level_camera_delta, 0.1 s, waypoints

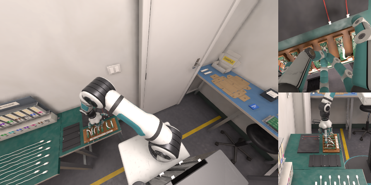R -356 871 346, 9 100 -2, 66 -8 -75, 0, tips 0 -5 144, 89 -29 145, 6 6 145, -6 6 144, -89 -29 145. Base. Camera 1731, 0 77 63, 100 0 0

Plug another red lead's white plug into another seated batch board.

R499502498501500499500t500504498i500500500m497497497r504498498l500500500 B500500500
